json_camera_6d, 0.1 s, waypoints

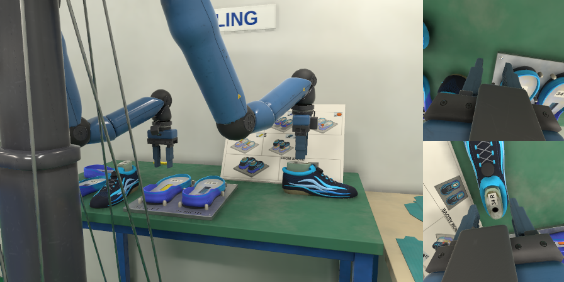R 282 38 1117, 2 99 17, -34 16 -93, 56. L -169 81 1259, 2 99 16, 95 4 -32, 37. Base. Camera 1205, -2 -99 -17
{"right": {"position": [0.282, 0.038, 1.117], "rotation": [0.940, 0.039, -0.338, -0.340, 0.163, -0.926], "gripper": 0.056}, "left": {"position": [-0.169, 0.081, 1.259], "rotation": [0.325, -0.158, 0.932, 0.946, 0.037, -0.323], "gripper": 0.037}, "base": [0.000, 0.000, 0.000]}

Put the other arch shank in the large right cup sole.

{"right": {"position": [0.282, 0.038, 1.117], "rotation": [0.940, 0.038, -0.340, -0.341, 0.167, -0.925], "gripper": 0.056}, "left": {"position": [-0.180, 0.077, 1.310], "rotation": [0.283, -0.168, 0.944, 0.959, 0.028, -0.282], "gripper": 0.037}, "base": [0.000, 0.000, 0.000]}
